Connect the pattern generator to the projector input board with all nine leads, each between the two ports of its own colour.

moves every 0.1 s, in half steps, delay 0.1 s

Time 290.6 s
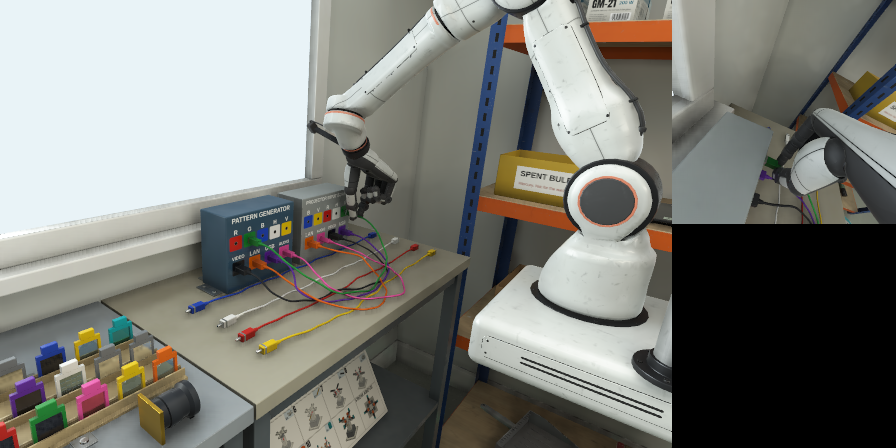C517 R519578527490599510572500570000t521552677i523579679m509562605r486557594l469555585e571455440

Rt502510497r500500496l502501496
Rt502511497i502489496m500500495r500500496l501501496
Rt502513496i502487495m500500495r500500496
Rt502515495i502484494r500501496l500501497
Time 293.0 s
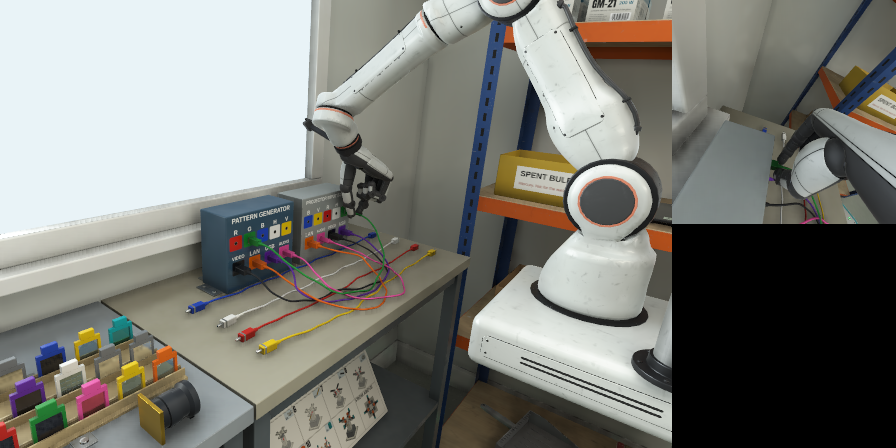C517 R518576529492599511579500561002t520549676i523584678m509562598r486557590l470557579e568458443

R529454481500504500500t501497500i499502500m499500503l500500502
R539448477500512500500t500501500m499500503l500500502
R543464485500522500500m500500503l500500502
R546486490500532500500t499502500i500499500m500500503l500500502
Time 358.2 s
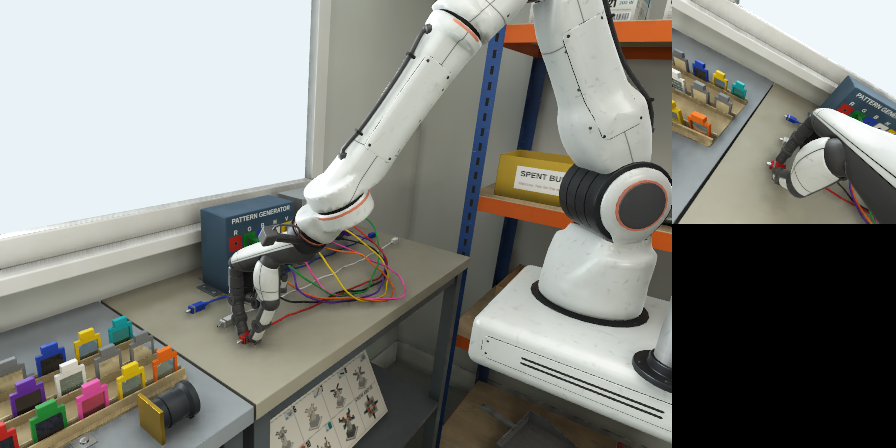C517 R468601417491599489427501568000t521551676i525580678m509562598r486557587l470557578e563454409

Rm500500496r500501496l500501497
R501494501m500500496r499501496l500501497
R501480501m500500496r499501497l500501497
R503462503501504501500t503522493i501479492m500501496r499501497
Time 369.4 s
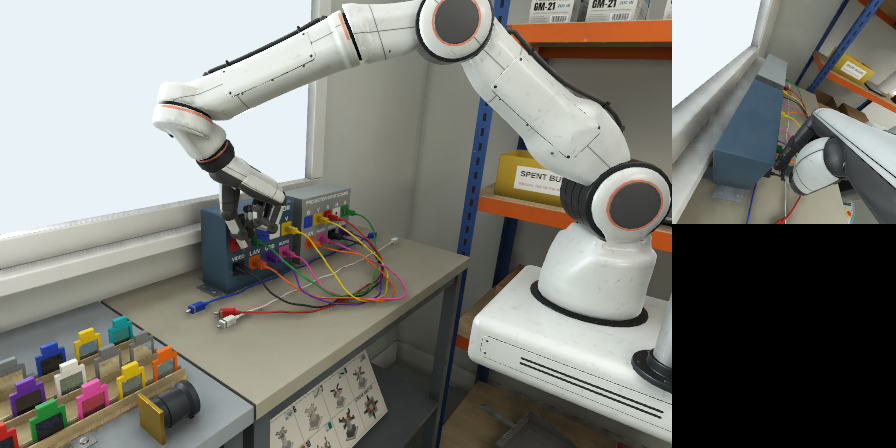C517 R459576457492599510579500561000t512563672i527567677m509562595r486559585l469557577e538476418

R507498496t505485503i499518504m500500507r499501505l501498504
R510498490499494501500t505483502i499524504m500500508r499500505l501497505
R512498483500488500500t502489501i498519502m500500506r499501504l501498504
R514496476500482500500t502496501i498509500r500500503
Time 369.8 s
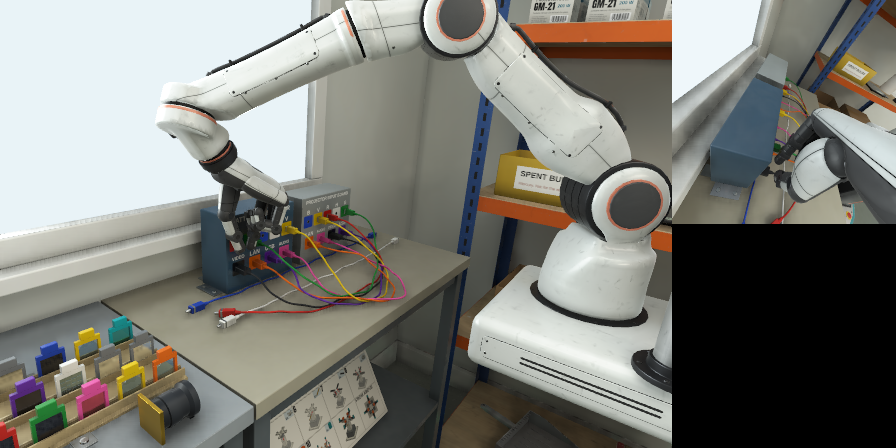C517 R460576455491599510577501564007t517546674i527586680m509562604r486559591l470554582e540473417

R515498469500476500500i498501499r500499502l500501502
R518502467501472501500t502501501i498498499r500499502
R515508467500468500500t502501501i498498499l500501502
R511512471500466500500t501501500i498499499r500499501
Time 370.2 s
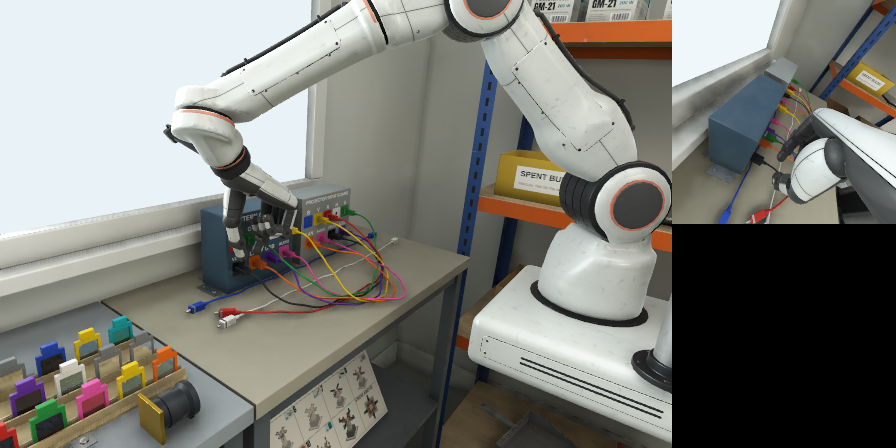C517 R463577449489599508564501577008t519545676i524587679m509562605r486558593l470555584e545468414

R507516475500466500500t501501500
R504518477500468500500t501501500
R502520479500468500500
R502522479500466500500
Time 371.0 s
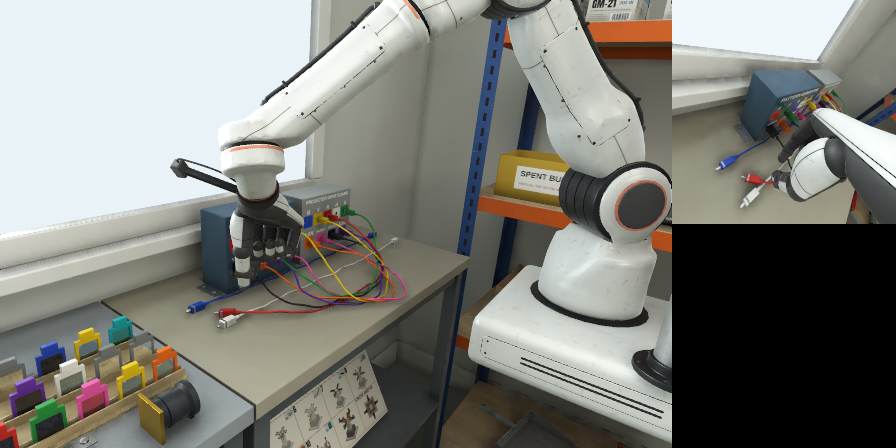C517 R463587438487599501516501599005t521547676i522586679m509562605r486557594l470556585e553460409

R502512487500480503500
R503508492499486501500t501500501
R503502494500490500500
R503500497
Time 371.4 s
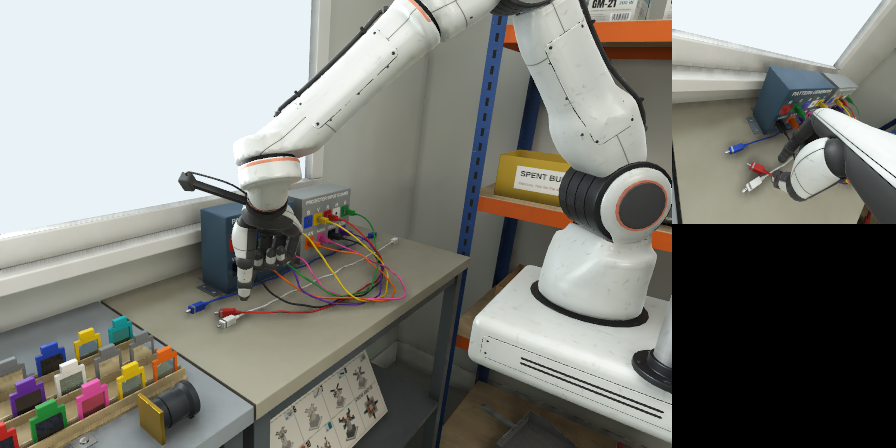C517 R463590436487599499502501600005t521547677i522586679m509562605r486557594l470556585e555459408

hold
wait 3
R501498501
R500498503
hold
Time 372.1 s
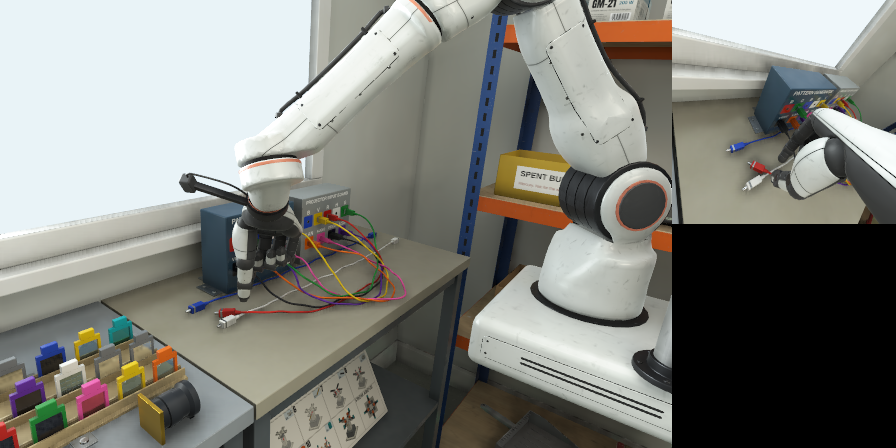C517 R463590435487599499501501600005t521547677i522586679m509562605r486557594l470556585e556459408

hold
R490502501500498500500
R474508502500496500500
R458516501500494500500
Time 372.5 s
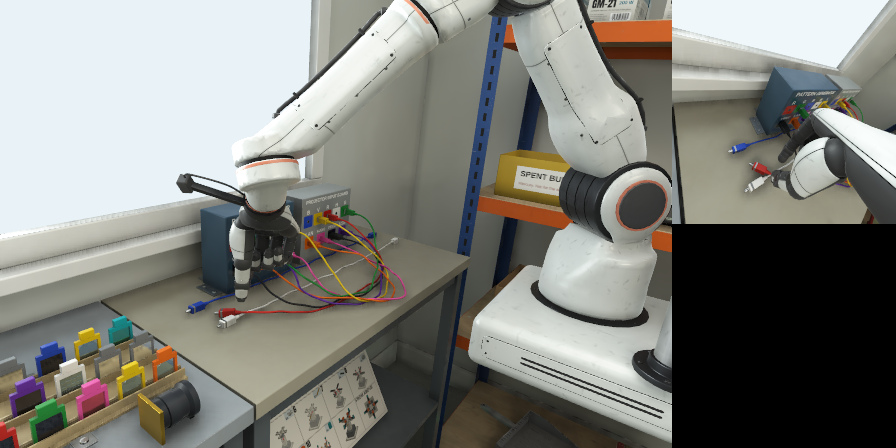C517 R461590436487599499500501600005t521547677i522586679m509562605r486557594l470556585e555460408

R449522501499494501500
R463530502499496501500
R483534502
R494528500501498501500
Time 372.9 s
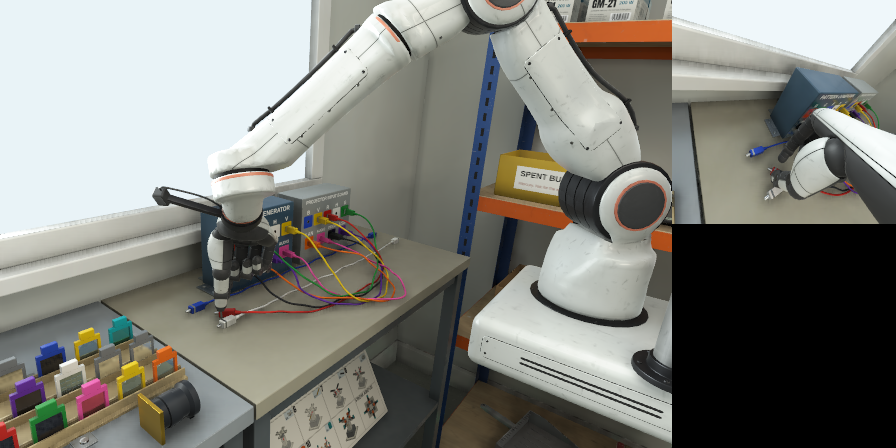C517 R452597436488599498497502600005t522547677i522586679m509562605r486557594l470556585e547466409

R501518499
R504512499
R503510500
hold
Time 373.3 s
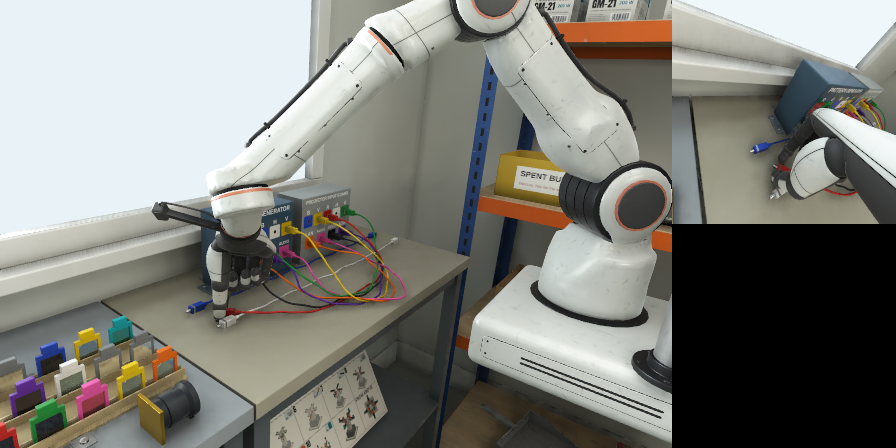C517 R452601436487599498496501600005t522547677i522586679m509562605r486557594l470556585e544468408

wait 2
R506498500
R511496500
R517496501t500500499
R517496501
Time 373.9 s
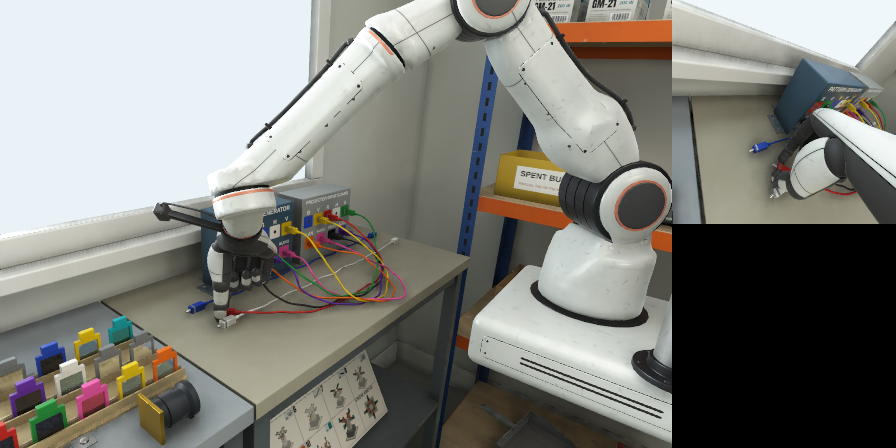C517 R453601436487599498496501600005t522547677i522586679m509562605r486557594l470556585e545468408

R514500500
R511504500
Rt500500501
hold
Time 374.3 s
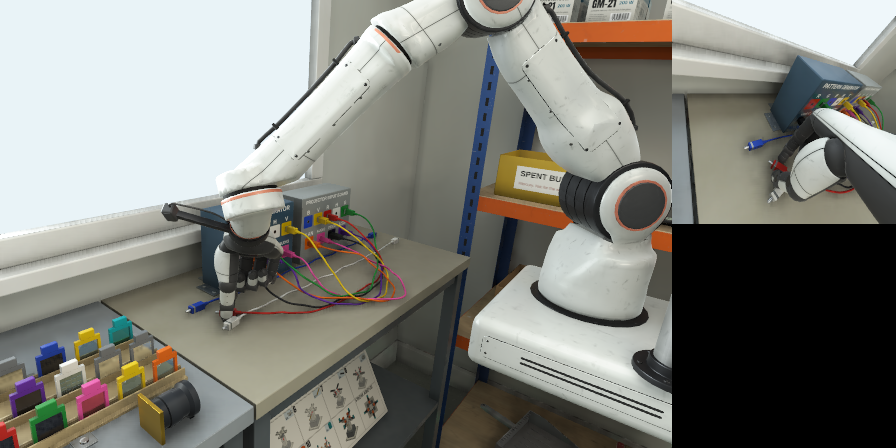C517 R455601436487599498496501600005t522547676i522585678m509562605r486557594l470556585e546467408

hold
hold
Rt499500500
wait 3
R504504502
Rt499500499i500500499
hold
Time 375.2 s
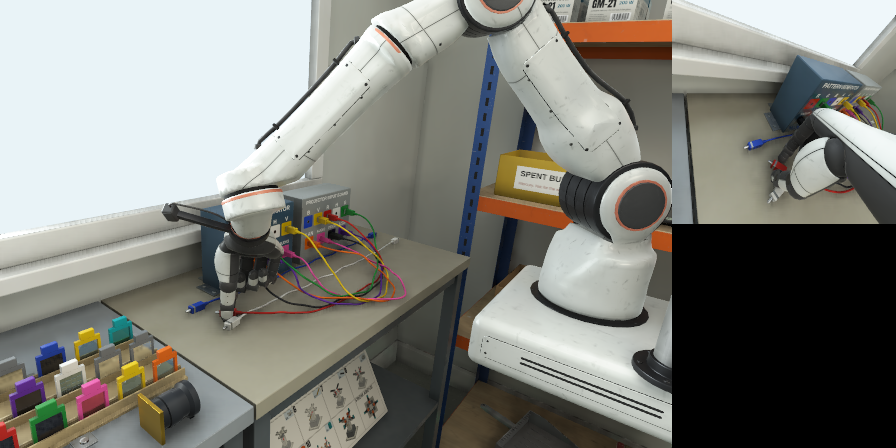C517 R455601436487599498496501600005t522548677i522585678m509562605r486557594l470556585e546467408

hold
Rt499501500
Rt500509498i501492498m500500498r500500498l501500498
Rt501518495i502484495m500499495r500500496l501500496
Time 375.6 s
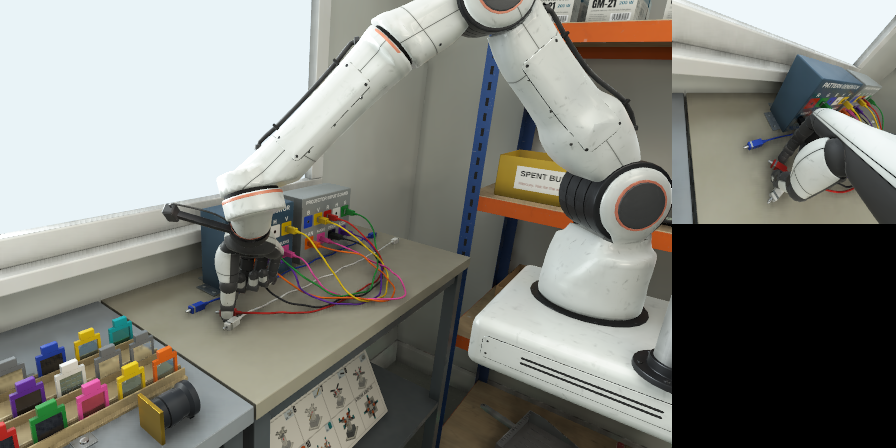C517 R455601436487599498496501600005t522548676i522585677m509562605r486557594l470556585e546467408

Rt502523492i504479492r500500496
Rm500500495r500500496l501501496
Rt502522492m500500495r500500496l501501496
Rr500501496
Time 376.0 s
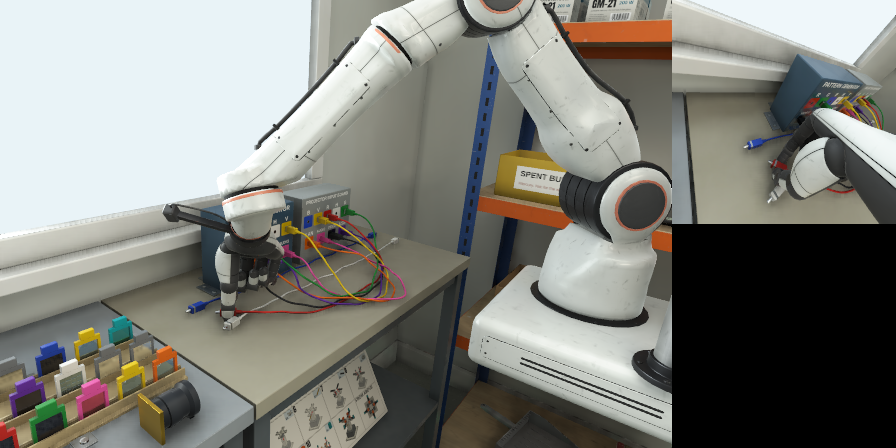C517 R456602436487599498496501600000t522551675i524581676m509561600r486557589l470556581e546467408

Rm500500496r500501496l500501497
Rm500500496r500501496l500501497
hold
Rt503521493m500500496r500501496l500501497
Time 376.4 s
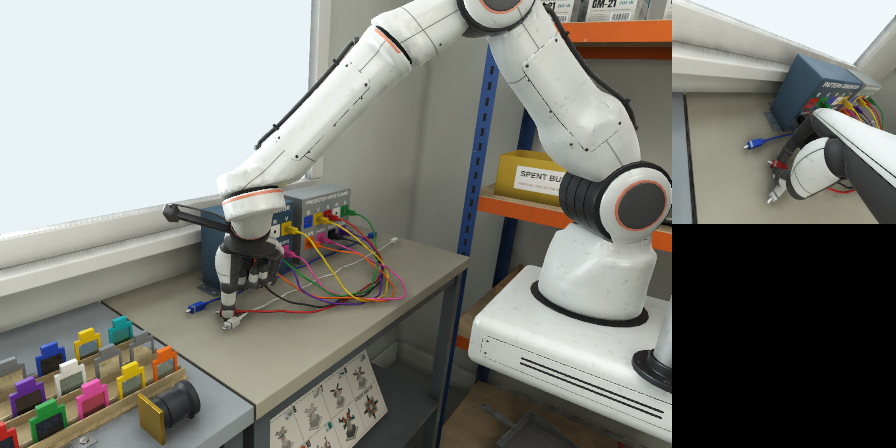C517 R455602436487599498496501600000t522552675i524581676m509562594r486558584l470558576e546467408

R501494501
R503482500m500501497r499502498l500501498
R503464500t503515495i501487495m500502498r499502498l500501498
R504452502501504501500t502508498i499494499
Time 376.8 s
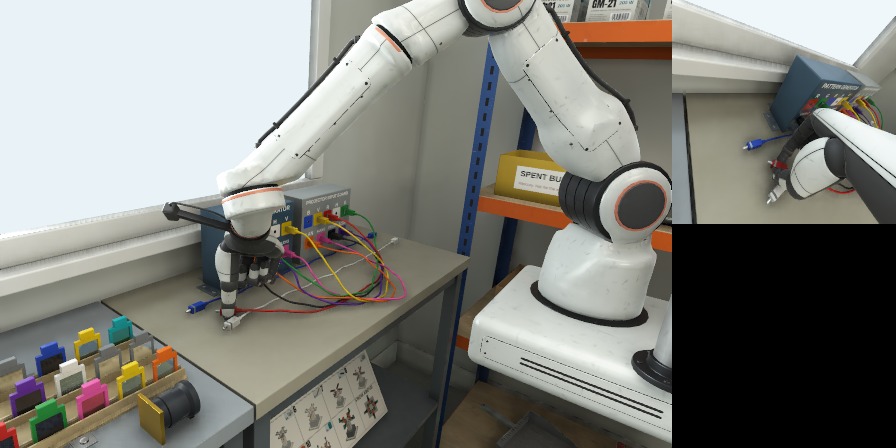C517 R456600436487599498496501600000t522552675i524581676m510562590r486559581l469559573e547466409

R511446503500510500500t502507498r500502499
R517442503499518501500t502509498i501492498
R522438506499524501500
R528436509500530500500t502511497i502489496
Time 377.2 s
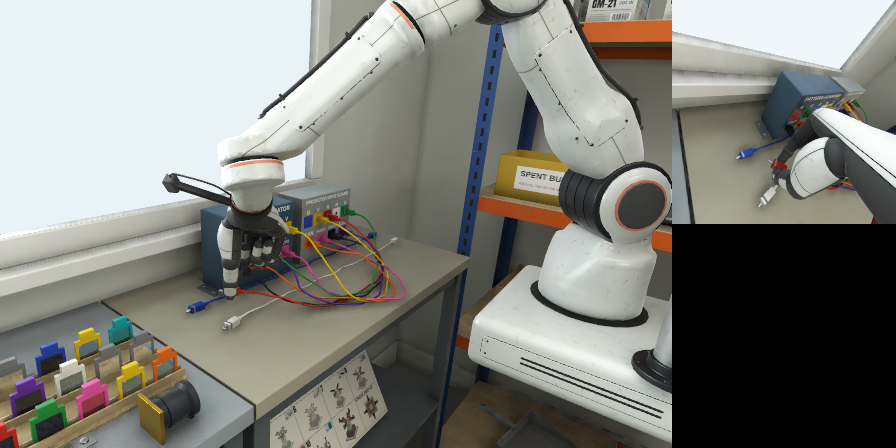C517 R457589437486599499504501600000t522551676i523582678m510564589r486561579l469560572e552461409

R529436511500534500500t502514495i502487495
R531440512500536500500t502516494i502484494
R531452512501536499500t503519493i503483493
R532468511501534499500t503521492i503480492
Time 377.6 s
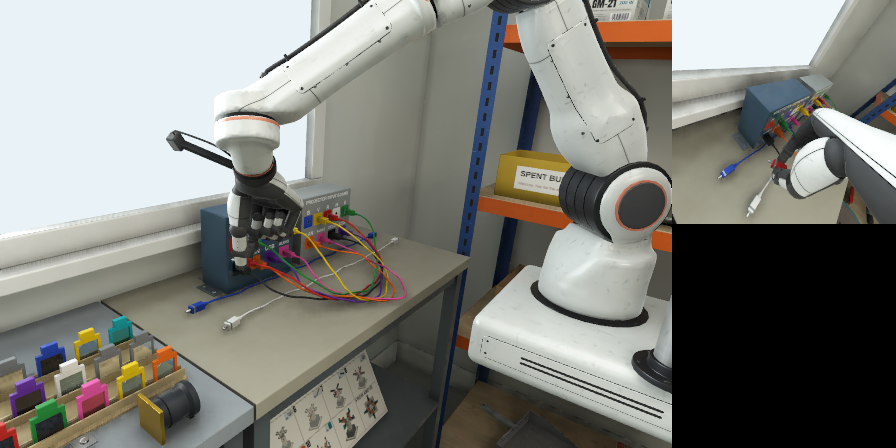C517 R463575439485599503528501596000t522552676i523581677m510564589r486561579l469560572e557458409

R534482512500534500500
R533496515500536500500
R523508522500534500500
R504516534500530500500
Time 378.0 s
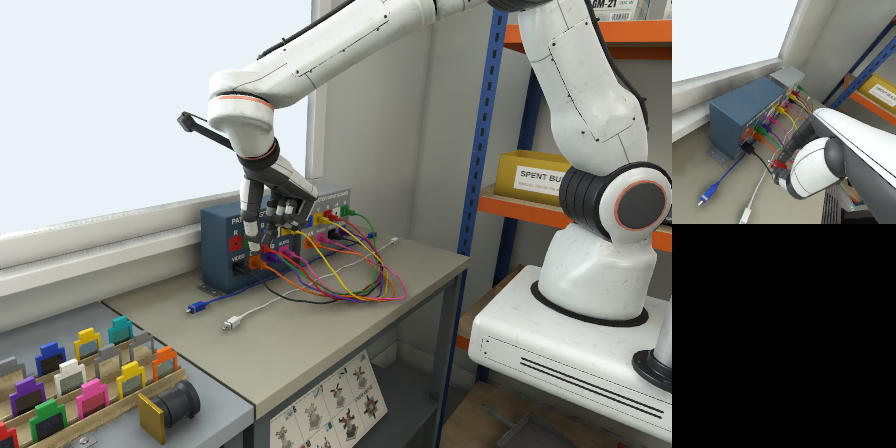C517 R470571442486599507552501585000t522552675i523581677m510564589r486561579l469560572e557458410

R486518543500524500500
R469518543500512500500
R463514537501504499500
R471508527
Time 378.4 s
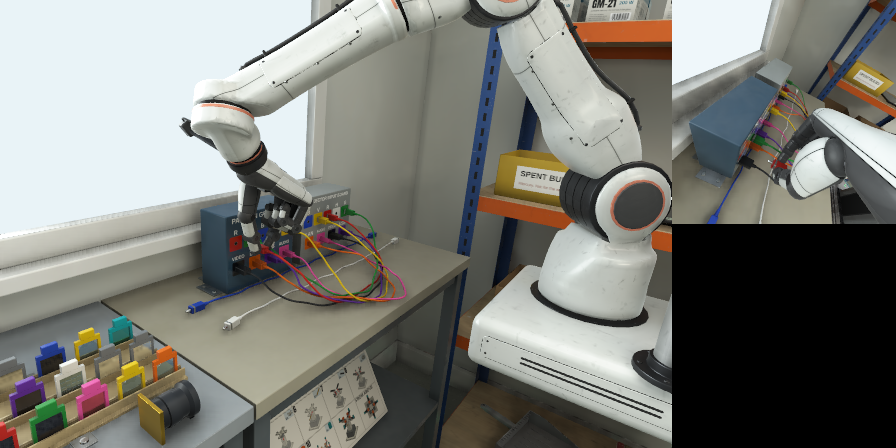C517 R467575450487599510566501575000t522552675i523581677m510564589r486561579l469560572e549464413

R484502515
Rt503518494i503483494
R501498501t503516495i502485495
Rt502508498i501492498m500501499r499501499
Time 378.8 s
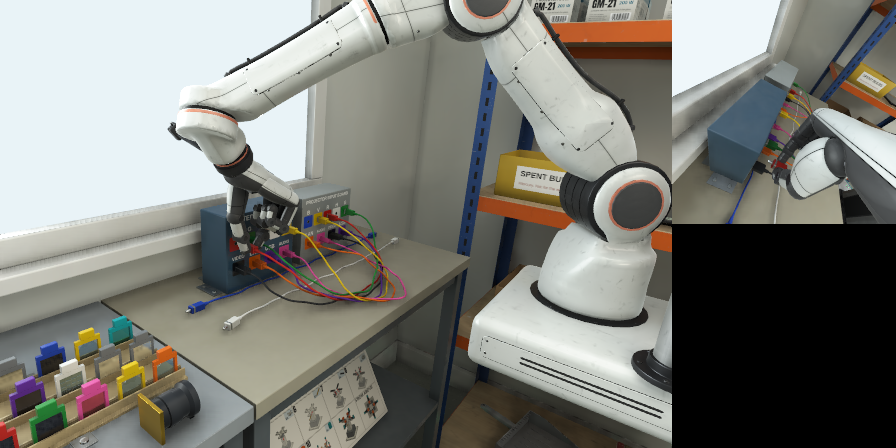C517 R462576454488599510566500575000t522552675i523581677m510564589r486561579l469560572e545467415

Rt502507498i501493498
R499498501
R490498507m500500501
R484498512t502509498i501491498
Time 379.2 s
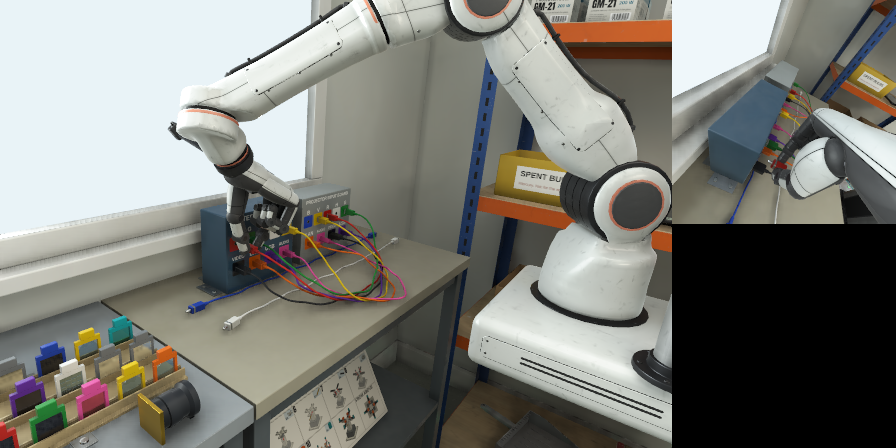C517 R462576454488599511566500575001t522551676i523582677m510564588r485562579l469560572e545468415

R487498512
R490498510
R493498507t502510498i501490497
R494498505
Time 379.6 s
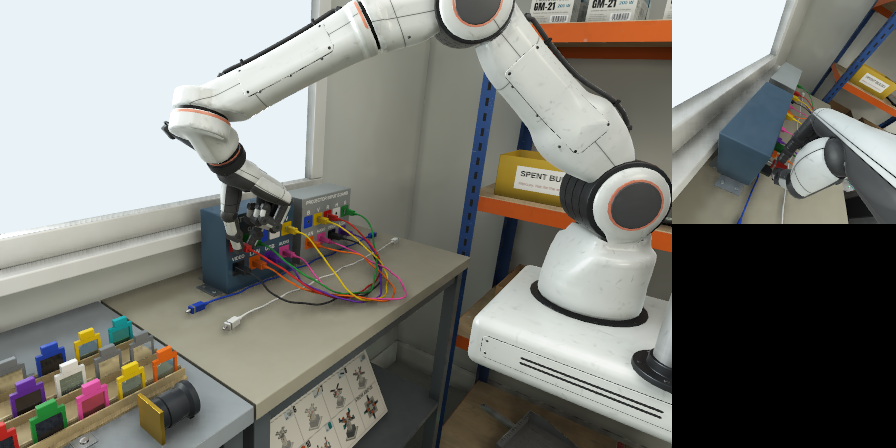C517 R459576457488599510566500575001t522551676i523582678m510564589r485562579l469560572e542470416

R496498507
R497498506
Rt503513496i502487496
Rt503515495i502485495
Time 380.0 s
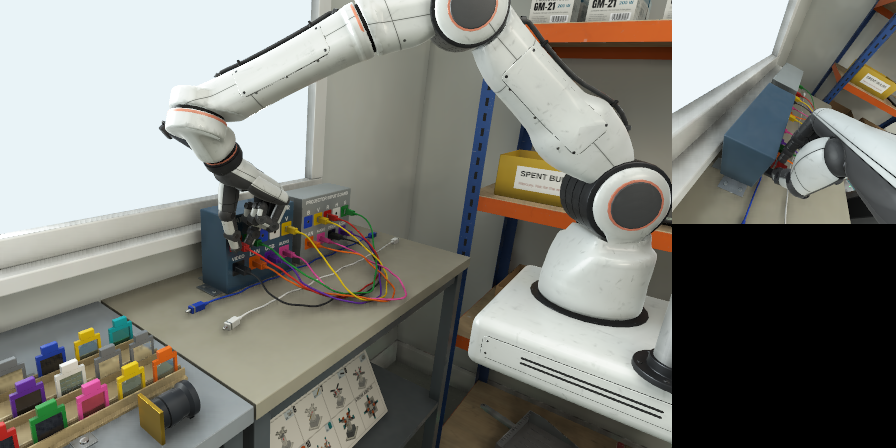C517 R457576458488599510566500575000t521551677i522582678m510564589r485562579l469560572e541471416

Rt503517494i503482493
Rt504519493i504480492
Rt504521492i504477491
Rt504523492i504477491
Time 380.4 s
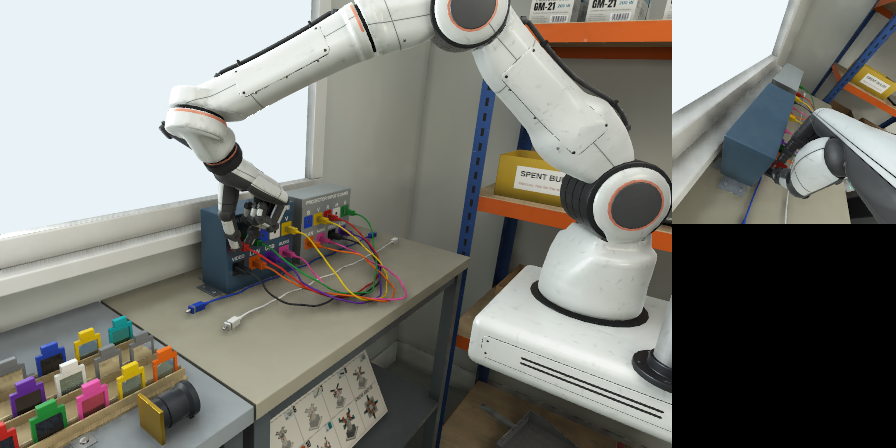C517 R457576458488599510566500575000t521552676i523582678m510564589r485562579l469560572e541471416

R499496501500500503500
R498496504
R498498507503500503500
R498498507504498504500
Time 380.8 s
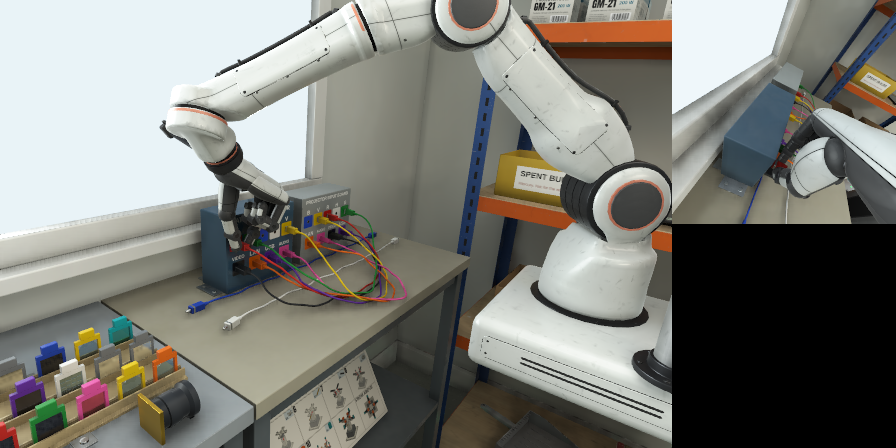C517 R457576458487599511567501575000t521553676i523581678m510564589r485562579l469560572e542471416

R497498506
hold
hold
R497496503500504503500t507522492
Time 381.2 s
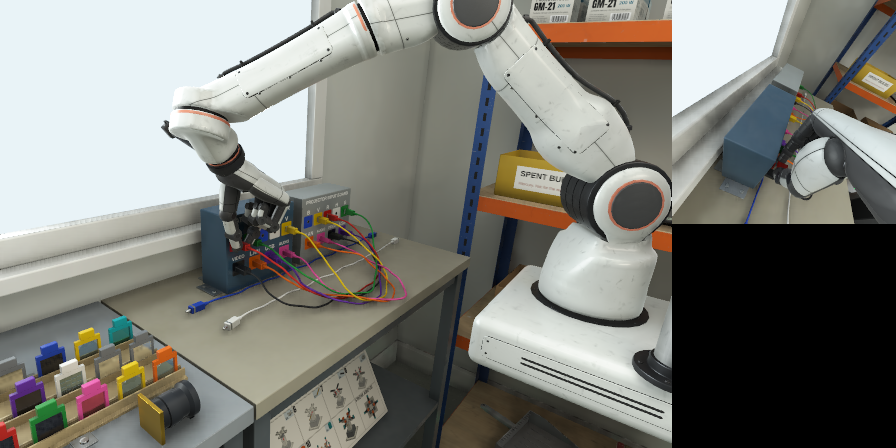C517 R457577458486598512566501575000t520553676i523582678m510564589r485562579l469560572e542470416

R496496504501508504500
R496498504503508503500
hold
R496498507501502501500
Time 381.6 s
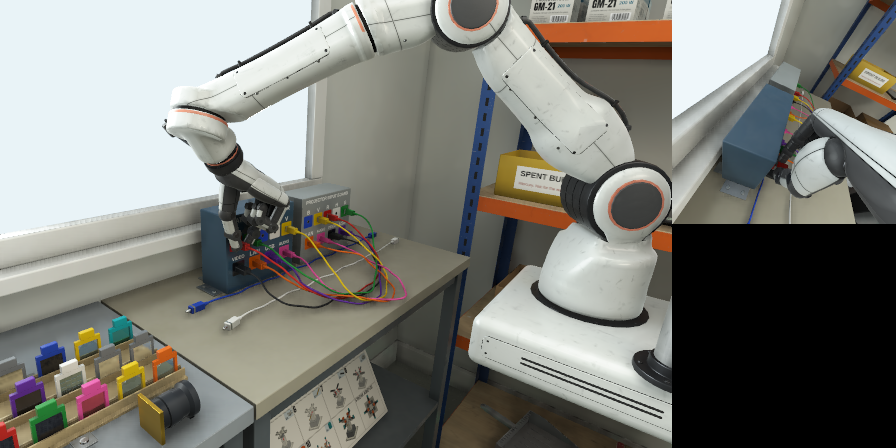C517 R457576458485598513570501572000t520553676i523581678m510564589r485562579l469560572e541471416

hold
hold
R496496504
Rt509522492
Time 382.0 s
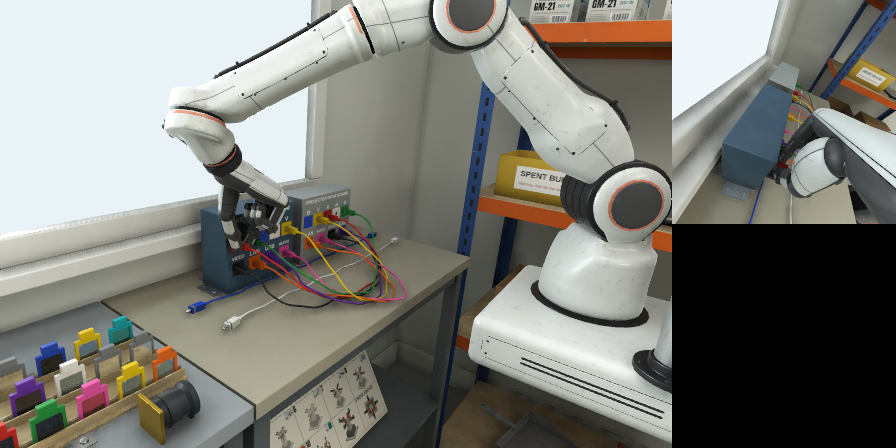C517 R457577459486598513571501571000t519553676i523581678m510564589r485562579l469560572e541472416

R497496503501496501500
R500498503501492501500
R500498503501492501500
R500498500500494503500
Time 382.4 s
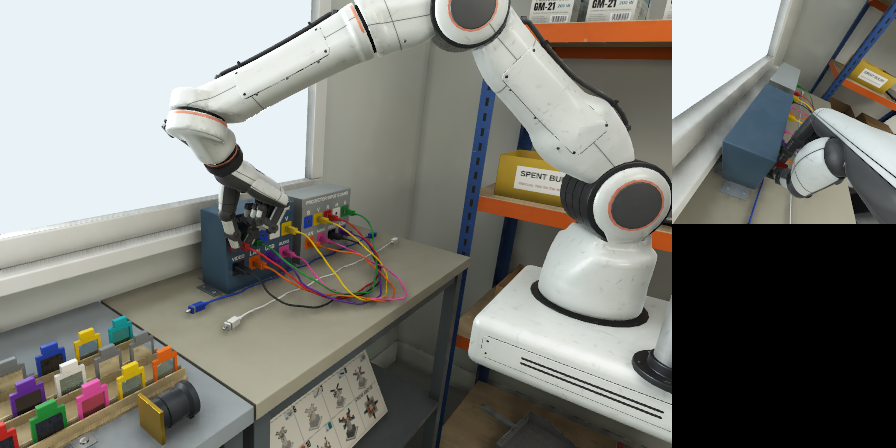C517 R457577458485598513569501573000t520553676i523581678m510564589r485562579l469560572e542471416

hold
R501496501500498500500
hold
hold
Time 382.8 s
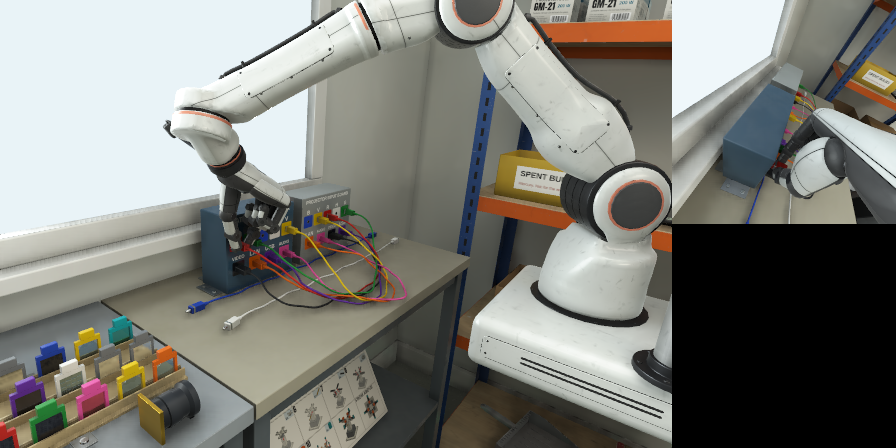C517 R457577458485598513567501575000t521552676i523581678m510564589r485562579l469560572e543470416

hold
Rt504511496i502488496
Rt499500500i500499500
Rt500499500i500501500
Rt501499500i500502500
Rt501499500i500502500
R501498501t501498500i500502500
hold
